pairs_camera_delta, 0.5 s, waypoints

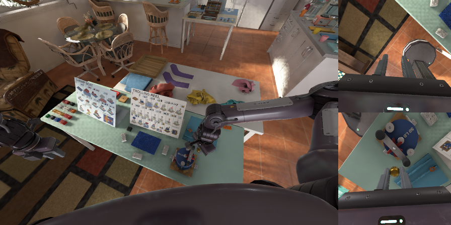R 161 198 645, 0 60 80, -47 -71 53, 22. L -491 187 526, 0 61 80, 98 -15 12, 31. Base. Camera 854, 0 -61 -79

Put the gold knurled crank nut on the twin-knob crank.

R: position x=-40 y=+14 z=-5 rotation rx=-0.4 ry=-15.9 rz=-21.4 grip=-5 | L: position x=-1 y=+0 z=+1 | base forward=+0 left=+0 turn_left=+0.0
